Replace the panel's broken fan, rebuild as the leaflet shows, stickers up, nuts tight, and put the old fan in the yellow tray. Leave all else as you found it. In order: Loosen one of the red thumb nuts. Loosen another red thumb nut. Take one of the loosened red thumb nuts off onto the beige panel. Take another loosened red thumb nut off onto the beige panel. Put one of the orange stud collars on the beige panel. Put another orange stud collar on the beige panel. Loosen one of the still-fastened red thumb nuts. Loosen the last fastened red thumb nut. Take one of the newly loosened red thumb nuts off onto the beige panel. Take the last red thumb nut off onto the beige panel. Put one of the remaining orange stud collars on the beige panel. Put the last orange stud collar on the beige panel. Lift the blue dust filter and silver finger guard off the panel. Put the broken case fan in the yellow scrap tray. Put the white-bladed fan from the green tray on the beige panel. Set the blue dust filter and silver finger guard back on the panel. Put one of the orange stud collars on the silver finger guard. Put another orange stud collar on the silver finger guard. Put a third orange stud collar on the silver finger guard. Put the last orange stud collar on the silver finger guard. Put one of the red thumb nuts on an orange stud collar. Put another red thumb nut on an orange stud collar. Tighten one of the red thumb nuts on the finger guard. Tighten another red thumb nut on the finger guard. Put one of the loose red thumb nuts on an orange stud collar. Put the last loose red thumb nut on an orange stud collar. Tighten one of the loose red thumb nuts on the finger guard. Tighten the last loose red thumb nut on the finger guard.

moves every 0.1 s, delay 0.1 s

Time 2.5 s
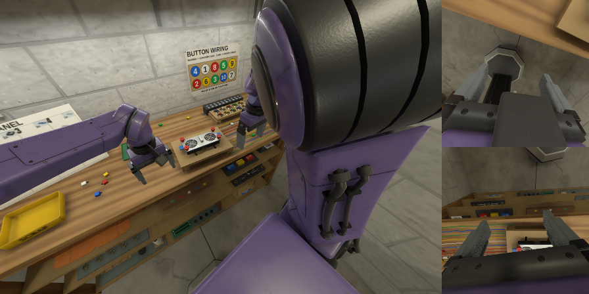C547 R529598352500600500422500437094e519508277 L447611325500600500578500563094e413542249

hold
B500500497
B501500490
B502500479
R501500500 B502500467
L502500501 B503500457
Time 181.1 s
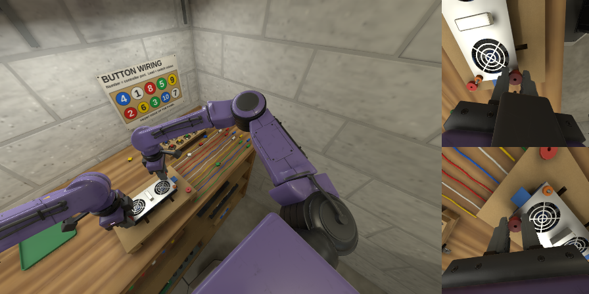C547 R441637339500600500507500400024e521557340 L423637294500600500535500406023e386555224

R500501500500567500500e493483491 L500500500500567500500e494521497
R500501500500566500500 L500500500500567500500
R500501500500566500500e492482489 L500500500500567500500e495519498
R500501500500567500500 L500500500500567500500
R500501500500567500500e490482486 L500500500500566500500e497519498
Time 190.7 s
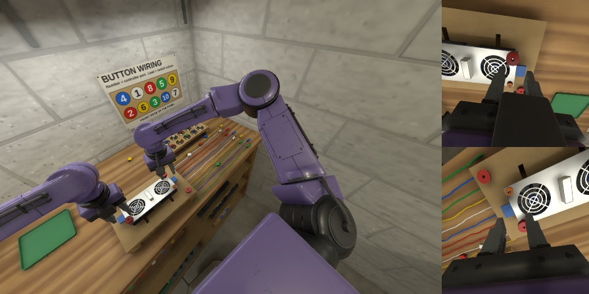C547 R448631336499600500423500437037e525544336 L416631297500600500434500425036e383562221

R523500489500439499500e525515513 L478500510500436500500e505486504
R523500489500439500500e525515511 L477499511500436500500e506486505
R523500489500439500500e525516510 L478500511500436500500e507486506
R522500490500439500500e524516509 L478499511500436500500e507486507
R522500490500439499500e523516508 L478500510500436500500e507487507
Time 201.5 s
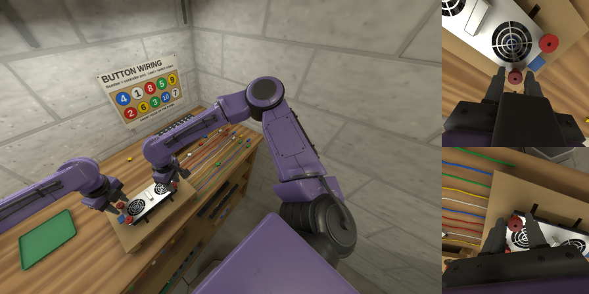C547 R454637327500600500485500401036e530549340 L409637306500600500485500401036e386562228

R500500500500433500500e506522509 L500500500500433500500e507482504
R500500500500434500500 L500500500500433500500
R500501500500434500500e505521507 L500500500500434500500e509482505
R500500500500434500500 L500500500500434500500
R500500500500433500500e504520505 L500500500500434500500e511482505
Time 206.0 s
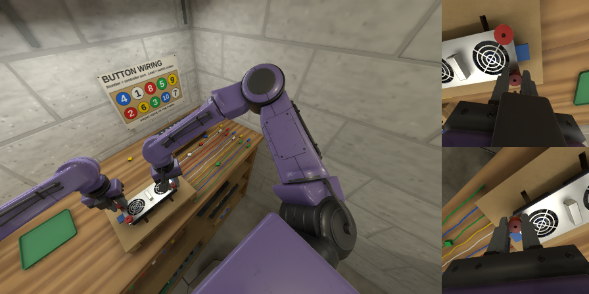C546 R453637327500600500405500469023e526540335 L409637306500600500405500469024e384569228

R501501502500567499500 L499501502500567500500
R501501502500567499500e486479478 L500500501500567500500
R501501502501554499500 L500500501500554500500
R501501502501532499500 L501500501500532500500
hold
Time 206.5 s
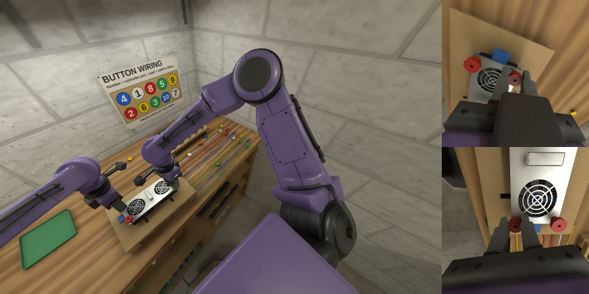C546 R453637327499600500422500562023e520530325 L409637306500600500421500562023e384577227

hold
hold
R502501502500500500513 L501500501500500500512
hold
R501500500500499500500
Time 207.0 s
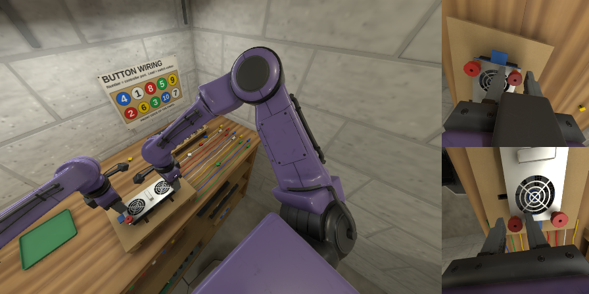C546 R454637328500600500424500565036e520530325 L409637306500600500423500564035e384577227

hold
R499499499501495499500 L500500499500496500500
R499500499500477499500e506509510 L500500499500477500500e500498500
R500500500500455500500 L500500500500455500500
R501500501500439500500e515521523 L501500501500440500500e500488500
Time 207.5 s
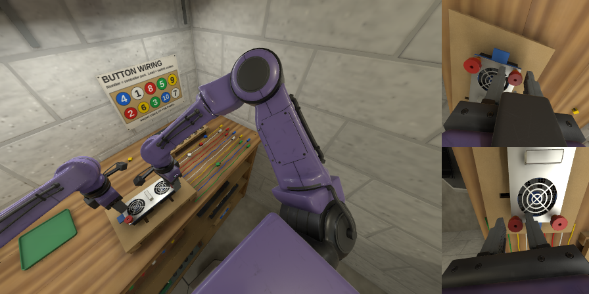C546 R454637327500600500414500551036e520531326 L409637306500600500414500551035e384576227

R501500501500434500500 L501500501500434500500
R500500500500434500500e513524522 L500500500500433500500e501485501
R499500499500434500500 L499500500500433500500
R500500500500433500500e512524518 L499499500500433500500e503484502
R500500500500433500500 L500500500500434500500
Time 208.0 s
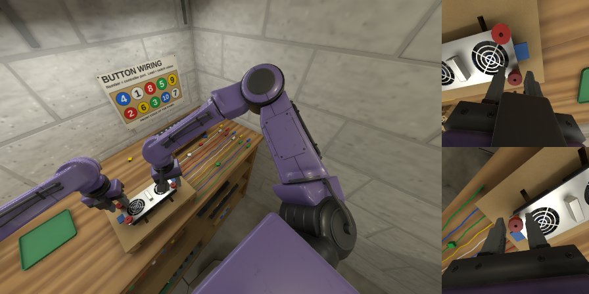C547 R454637327500600500411500454036e526540335 L409638306500600500411500454035e384570227

R501500500500433500500e510524514 L501500500500434500500e503484502
R500500500500434500500 L501500500500433500500
R500500500500434500500e508524511 L500499500500433500500e505483503
R500500500500434500500 L499499500500433500500
R500500500500433500500e506522509 L500500499500434500500e506483503
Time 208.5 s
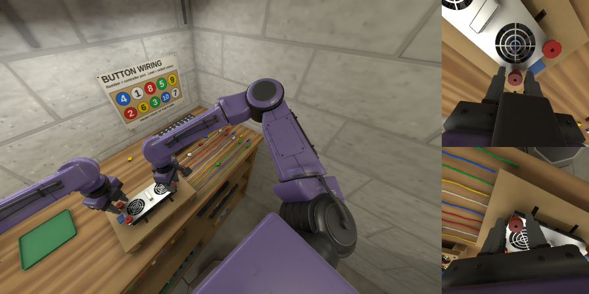C547 R454637327500600500495500400036e530550341 L409637306500600500495500400035e386561228

R500500500500433500500 L500499500500434500500
R500501500500433500500e504521507 L501499500499433500500e508482505
R500501500500434500500 L500499500499433500500
R500500500500434500500e503521505 L500500500500433500500
R500500500500434500500 L500500500500434500500
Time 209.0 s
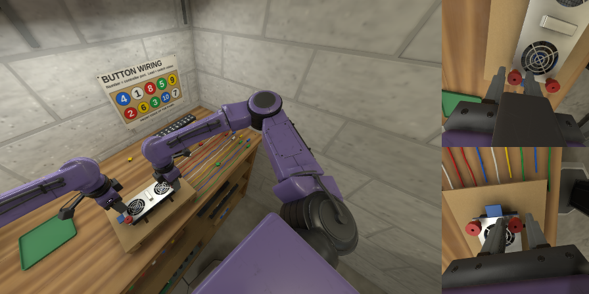C547 R454637327500600500584500445036e533560344 L409637306500600500584500445035e389553230

R500500500500433500500e504520504 L500500499500434500500e512481505
R500500500500433501500 L500499499500433500500
R500500500500433501500e503519503 L500500500500433500500e515481506
R500500499500433500500 L500500500500433500500
R500500500500434500500e502518502 L500500500500434500500e518481508
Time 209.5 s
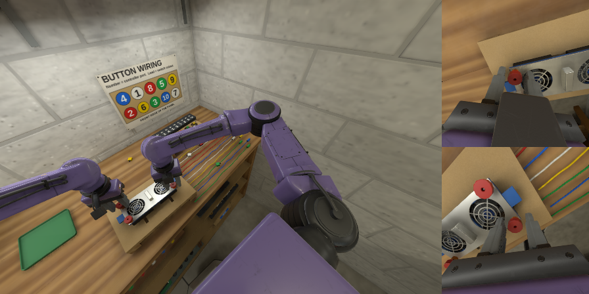C547 R454637327500600500590500545036e534568346 L409637306500600500589500545035e396544233

R500500500500434500500 L500499500500434500500
R500500500500434500500e503519502 L500500500500434500500
R500500500500437501500 L500499500500437500500e521483509
R500500500500456501500 L500499500500456500500
R500500500500478500500
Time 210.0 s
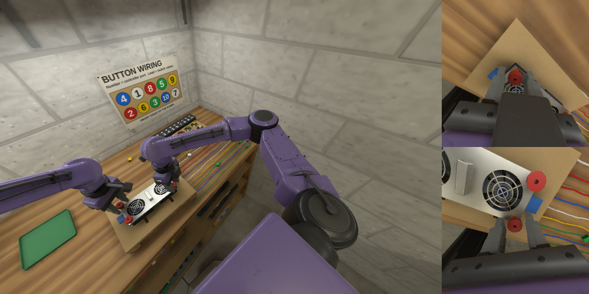C547 R454637327500600500510500599036e535576346 L409637306500600500510500600035e405535237

L499500499500494500500
R500500499500499500464 L500500499501499500464
hold
L500500500500501500500
hold
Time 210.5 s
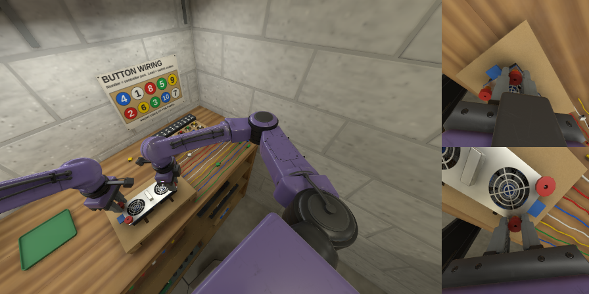C547 R454637327500600500499500600024e535577346 L409637306500600500499500600024e407534238

R500500500500504500500 L500500500500504500500
R500500500500524500500 L500500500500523500500
R500500500501546500500e499488500 L500500500500545500500e483513493
R500500500501561500500 L500500500500561500500
R501500500500565500500e499484499 L500500500500566500500e477521490
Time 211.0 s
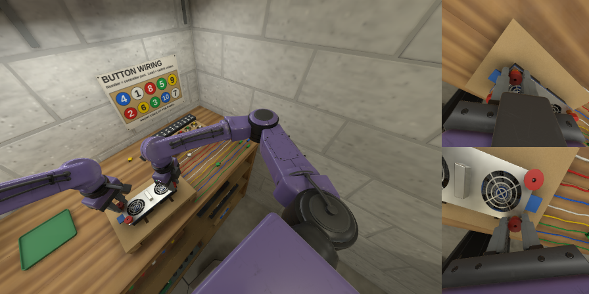C547 R453637327500600500533500594024e535575346 L409637306500600500533500594024e404536237

R501500500500566500500 L501500500500566500500
R501500500500567500500e498484498 L501500500500566500500e480522491
R501500500500567500500 L500500500500567500500
R501500501500567500500e497484497 L500500500500567500500e483522493
R501500501500567499500 L500500500500567500500
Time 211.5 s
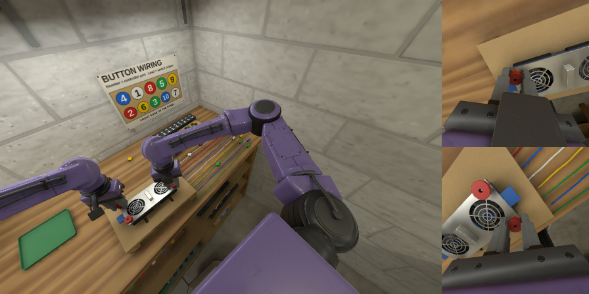C547 R454637327500600500598500519024e535567346 L409637306500600500598500519024e395544232

R501500501500567499500e496483497 L500500500500566500500e486522494
R501500500500567499500 L500500500500566500500
R501500500500567499500e496483495 L500500500500566500500e488523495
R501500500500567499500 L500500500500567500500
R501500500500566500500e495482494 L500500500500567500500
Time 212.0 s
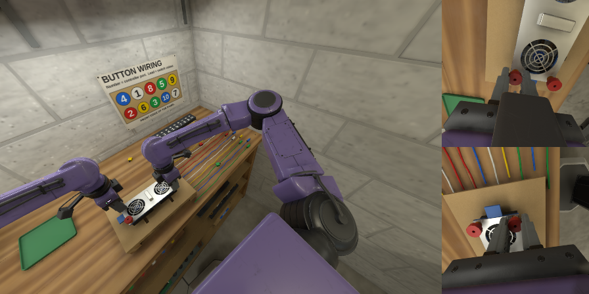C547 R453637327500600500566500425024e533559344 L409637306500600500567500425024e389554230

R501500500500566500500 L500500500500567500500
R501500500500567500500e494481492 L500500500500567500500e493519497
R501500500500567500500 L500500500500567500500
R501500500500567500500e493480490 L500500500500567500500e495520497
R501500500500567500500 L500500500500566500500
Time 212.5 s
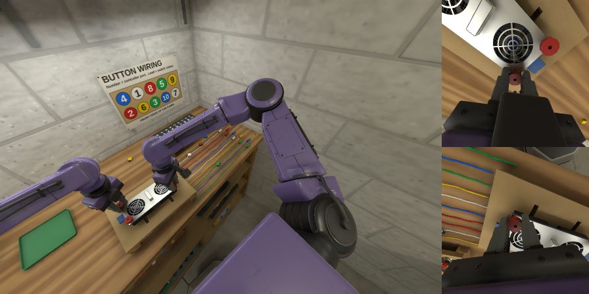C547 R453637327500600500459500409024e529548340 L409637306500600500459500409024e385564228

R501500500499567500500e492479488 L500500500500566500500e496519497
R501500500500566500500 L500500500500567500500
R501500500500566500500e490479485 L500500500500567500500e497518498
R501500500500567500500 L500500500500567500500
R501500500500567500500e489479481 L500500500500566500500e498518498
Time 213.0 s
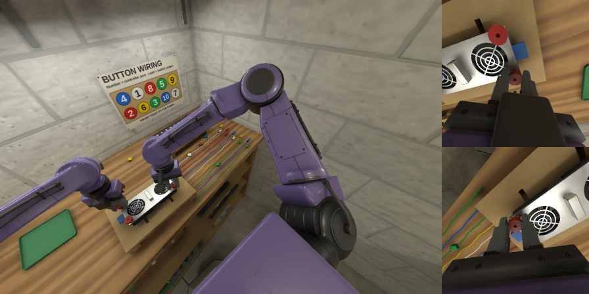C547 R453637327500600500402500478024e526540335 L409637306500600500402500479024e384570227

R501500500500567500500 L500500500500567500500
R501500500500563500500e487480479 L500500500500563500500
R501500500500544500500 L500500500500544500500
hold
L500500500500506500500
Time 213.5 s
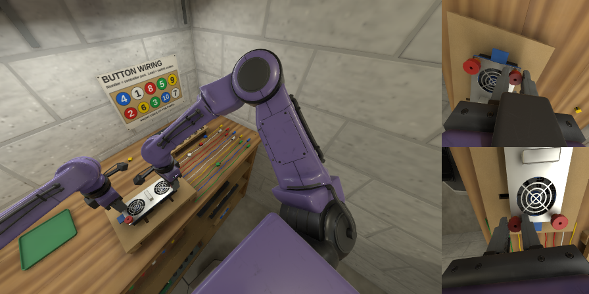C547 R454637327500600500422500563024e521531326 L409638306500600500422500562024e384577227

hold
hold
R501500500501499500512 L500500500500500500512
hold
hold
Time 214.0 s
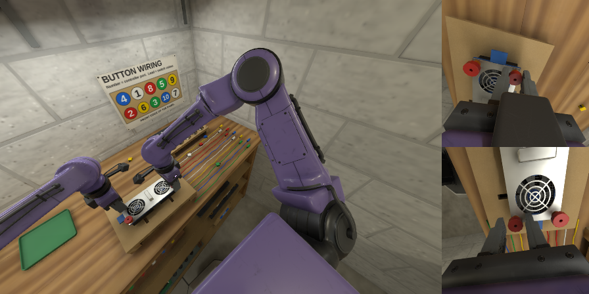C547 R454637327500600500423500564036e520531325 L409638306500600500423500564035e384577227

R500500500
R500500500500496500500 L500500500500496500500
R500500500500477500500 L500500500500477500500e499496500
R500500500499455500500 L501500500500455500500
R500500500499439500500e514522523 L501500500500439500500e501488501
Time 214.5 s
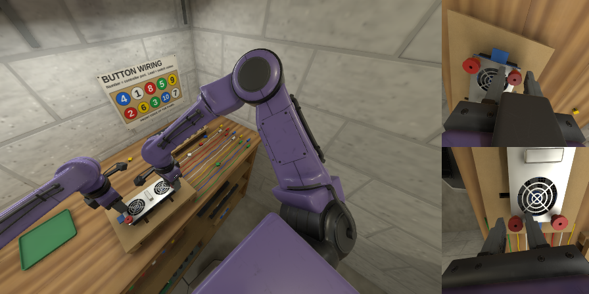C547 R454637327500600500414500551036e521531326 L409637306500600500414500551036e384576227

R500500500500434500500e514524523 L501500501500434500500
R500500500500434500500 L500500500500433500500
R500500500500434500500e511524518 L500499500500433500500
R500500500500434500500 L500499499500434500500e502484501
R500500500500433500500 L500500500500434500500
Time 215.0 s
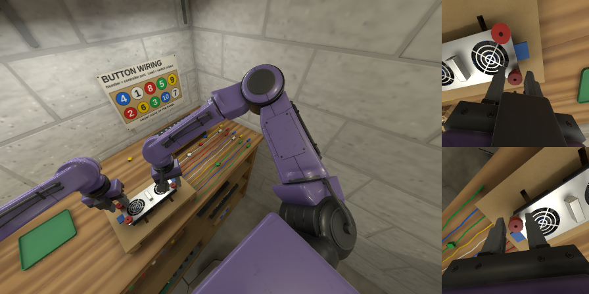C547 R454637327500600500417500445036e528543337 L409637306500600500417500445036e385568227

R500500500500433500500e509523513 L500500500500433500500
R500500500500433500500 L500500500500433500500
R500500500500434500500e508523511 L500499500500433500500e504483503
R500500500500434500500 L500499500500434500500
R500500500500434500500e506521508 L500499500500433500500e506482504
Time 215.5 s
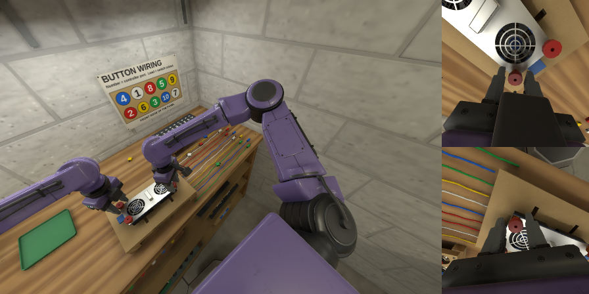C547 R454637327500600500495500400036e530551341 L409637306500600500495500400036e386562228

R500500500500433500500 L500500500500433500500
R500500500500433500500e506521507 L500500500500433500500e508482504
R500500500500433500500 L500500500500434500500
R500500500500434500500e505520505 L500500499500434500500e509482505
R500500500500434501500 L500500500500434500500
